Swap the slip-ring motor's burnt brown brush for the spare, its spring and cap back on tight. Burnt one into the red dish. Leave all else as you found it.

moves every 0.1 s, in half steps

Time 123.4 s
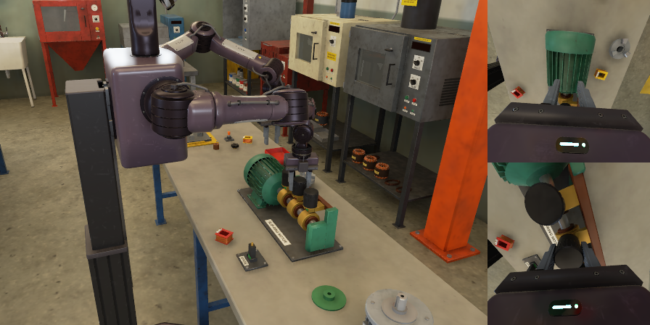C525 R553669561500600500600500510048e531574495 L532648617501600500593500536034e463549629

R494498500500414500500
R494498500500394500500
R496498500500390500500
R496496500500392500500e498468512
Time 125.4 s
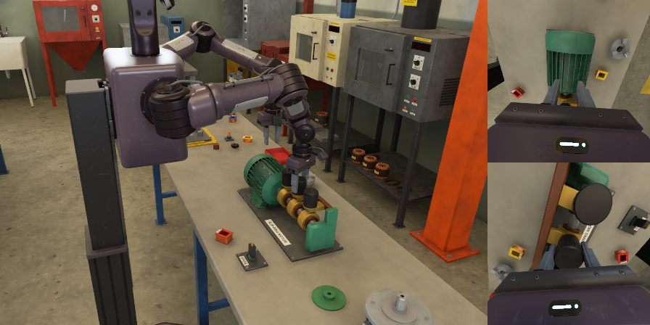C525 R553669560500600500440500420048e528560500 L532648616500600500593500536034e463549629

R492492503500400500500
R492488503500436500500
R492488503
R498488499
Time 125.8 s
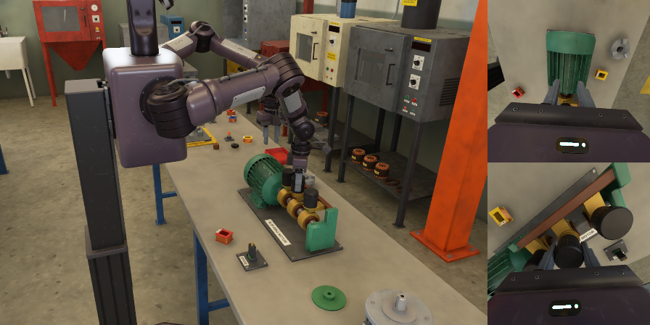C525 R552667561500600500484500401048e526555502 L531648617501600500593499536034e463549629

R501484498
R500472500
R497460501500500500500
R496448500
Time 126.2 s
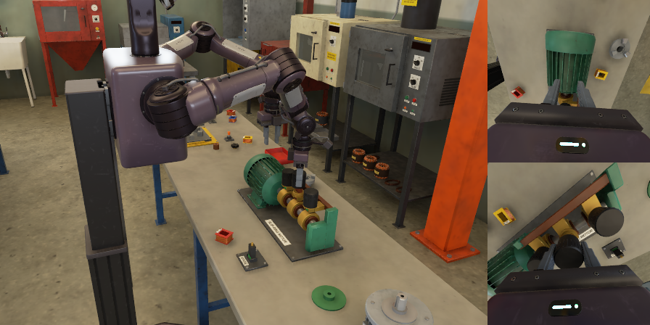C525 R553661560500600500484500401048e526551501 L532648616501600500593500536034e463549629

R497440501
R497444501
R497452501
R496466500
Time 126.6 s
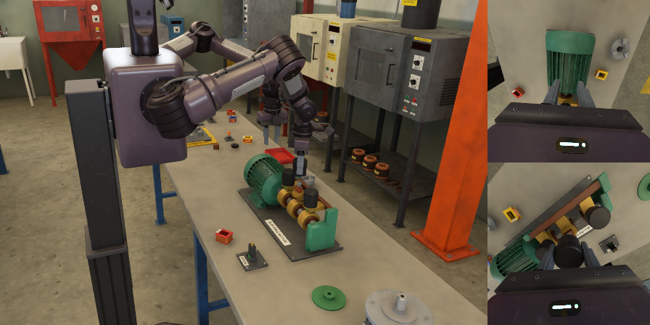C525 R553651560500600500484500401048e525544498 L532648616501600500593499536034e463549629

R497480501
R497490501
R497496501
hold
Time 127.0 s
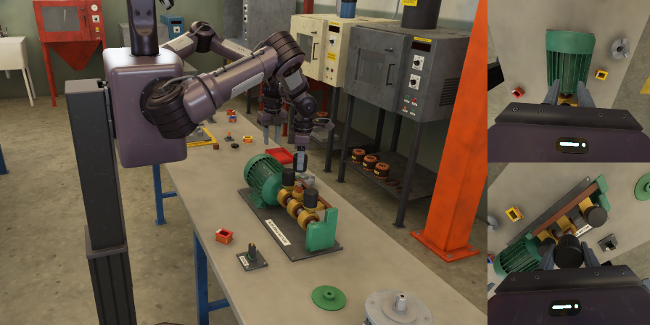C525 R553647560500600500484500401048e524542498 L532648616501600500593499536034e463549629

hold
R492500482500506500500
R489500462500512500500 L499500497
R487500444500516500500 L502500484
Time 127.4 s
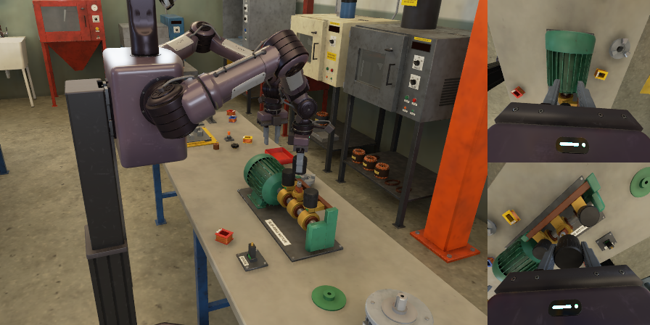C525 R552647555500600500478500402048e526541494 L532648616501600500593499536034e463549629

R484500430500518500500 L509500467
R480500417500522500500 L517500451
R478502408500526500500 L523500436
R479506404500528500500 L528500423
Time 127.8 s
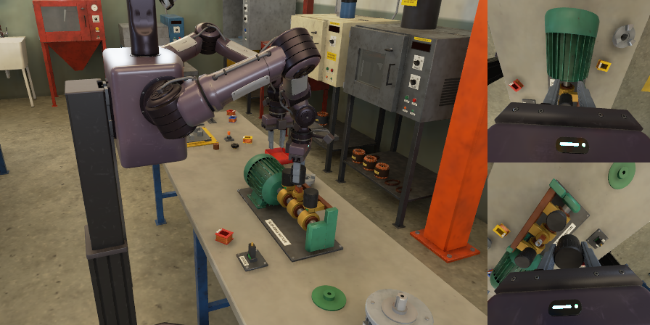C525 R548647539500600501464501407048e530538477 L536648606500600500593500536034e469550625

R478510401499530502500e513510404 L529502413
R478518401497530501500e514528398 L532502407
R478526406498528499500e511544399 L533502408
R480534408500528500500e503546405 L532502407
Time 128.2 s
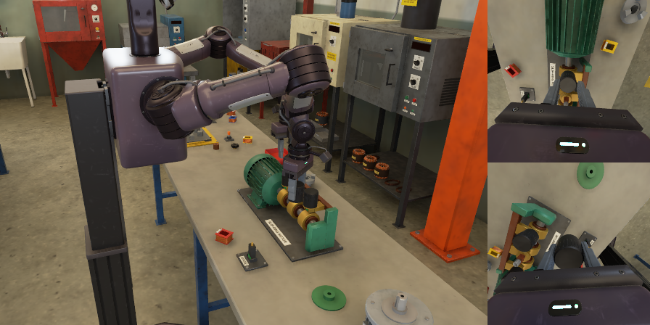C525 R544652514500600500442500419048e533543455 L544649583500600500593500536034e479552614

R479540410500528500500e496552406 L532500407
R479548415500528500500e490560410 L529504415
R480554417497528501500e484574413 L526508422500498500500
R482558420497528501500e476574413 L520518441
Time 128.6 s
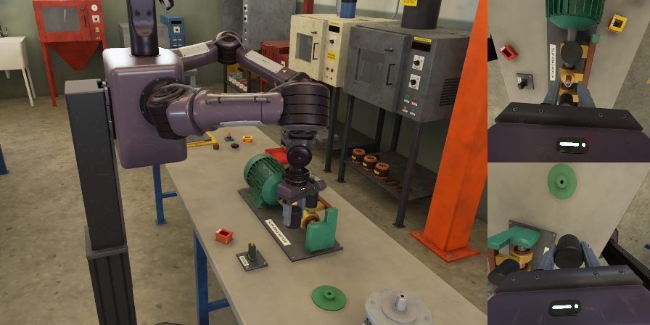C525 R540663495499600500426500433048e531556435 L551650564500600500593500536034e489554600

R481558422500528500500e465568418 L513526460498500499500
R481560422501528498500 L505526481
R481562426499528497500e460542437 L498522493
R484570436498528499500e465544452 L497512501500500500500
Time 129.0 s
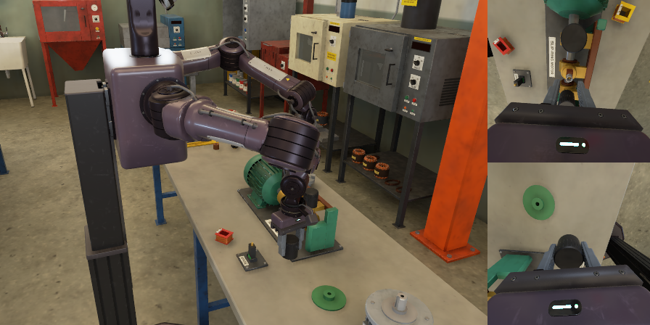C525 R537678478500600500413500451048e523568419 L553656560500600500593500536034e492558595

R489578446500528500500e475538471 L497504503
R492578465500522500500
R494574483500514500500
R495562496
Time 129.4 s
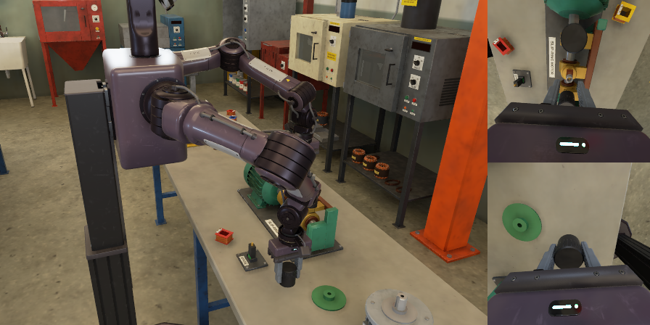C525 R535695471499600500407499464048e521576417 L553656560500600500593500536034e492559595

R498548499
R497534501501500498500
R497524501
hold
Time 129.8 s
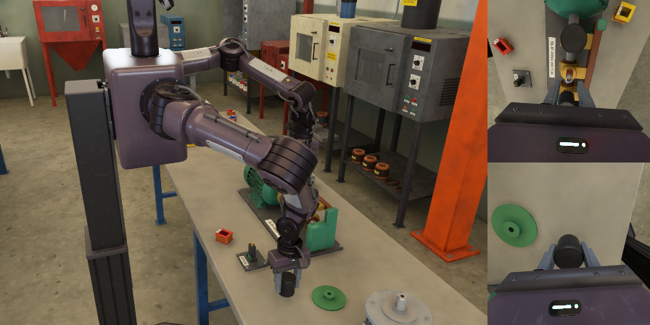C525 R535702471500600500407500464048e522579420 L553656560500600500593500536034e492559595

R497502501
hold
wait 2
R499506502 L497510501
R499516502 L497520501
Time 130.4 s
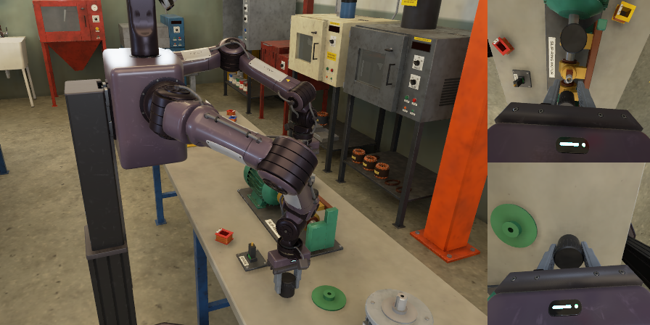C525 R535703471500600500407500464048e522580420 L553657560500600500593500536034e492559595

R499524502 L497530501
R499526502 L499534502
R497522501 L497530501
R498514499 L497520501
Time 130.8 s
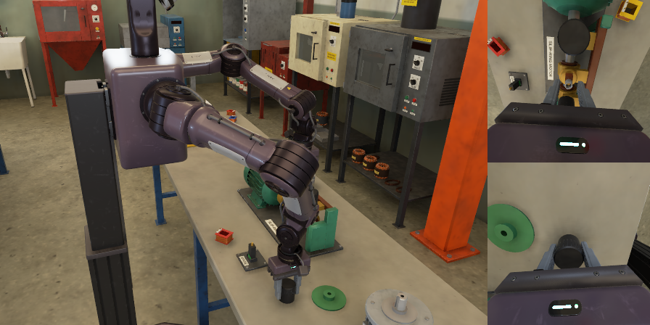C525 R536708471500600500407500464048e524583423 L553663560500600500593500536034e493564594

R497506501 L496510500
hold
hold
R498498499500500500519 L497498501501500498476
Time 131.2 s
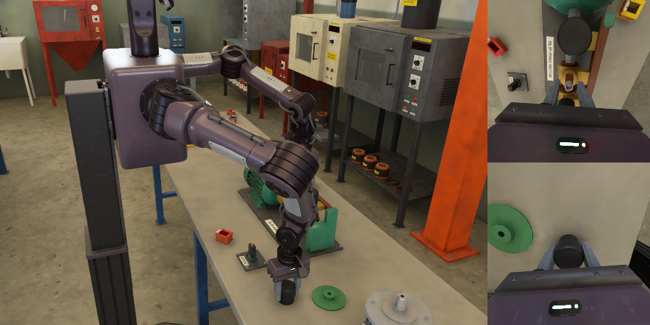C525 R536709471500600500407500464048e524583423 L553665560500600500593500536034e493564593

hold
L497498501500500500500
hold
hold
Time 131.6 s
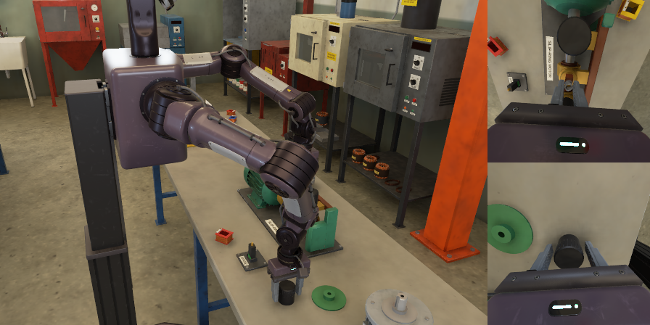C525 R536709471500600500407500464067e524583423 L553665560500600500593500536015e493564593

hold
hold
L495500502500500500495
L495500502500500500504
hold
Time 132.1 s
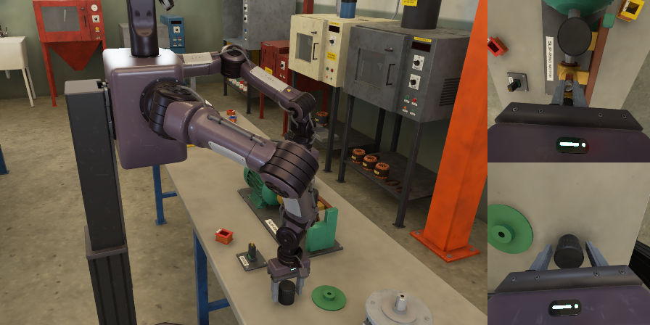C525 R536709471500600500407500464067e524583423 L553665560500600500593500536015e493564593

L497500501
hold
hold
hold
R497484501 L497486501
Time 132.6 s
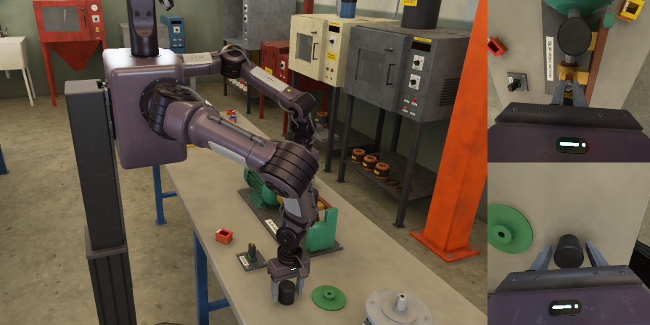C525 R536709471500600500407500464067e524583423 L553665560500600500593500536015e493564593

R497468501 L496470500e500476494
R499452502 L491452496
R497440501 L483444489
R497428503 L462458464
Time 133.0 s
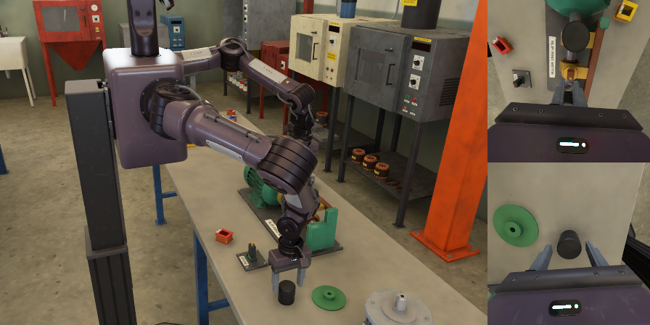C525 R536701471500600500407500464067e522579419 L552657559500600500593500536015e492558595

R497424503 L441482441
R497430501 L429496428
R498440499e487474484 L426504424
R498454499 L424516424
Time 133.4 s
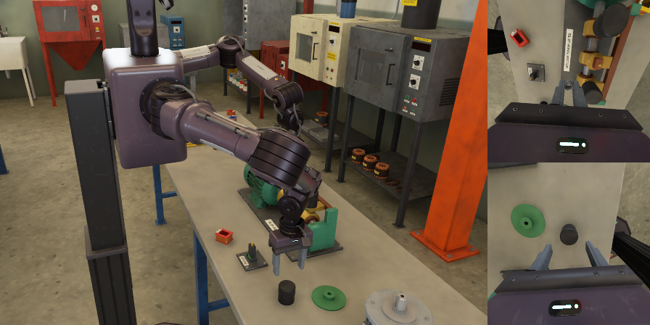C525 R536684471500600500407500464067e518572413 L538654544500600500593500536015e491557595

R497468501 L427524427
R497484503 L430538430e514524463
L434548432
L437558435
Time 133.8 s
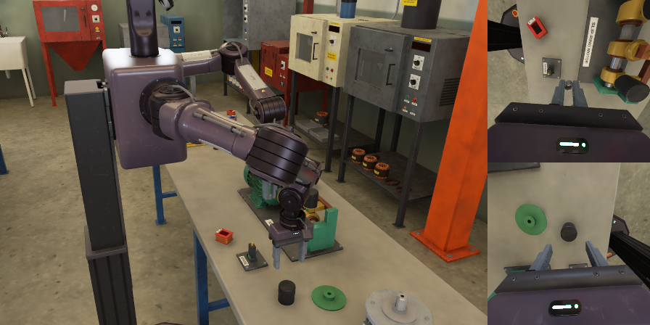C525 R536680471500600500407500464067e517571412 L525661530500600501593500536015e494562589

L443566442
L450572453
L461572463
L474568477
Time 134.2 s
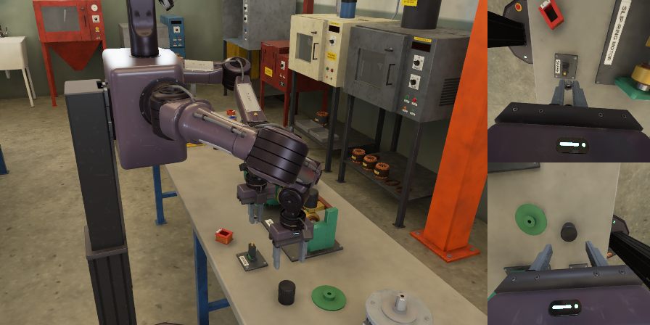C525 R536680471500600500407500464067e517571412 L513678517500600500593500536015e496573580

L487558489
L496542499
L497526501
L497512501
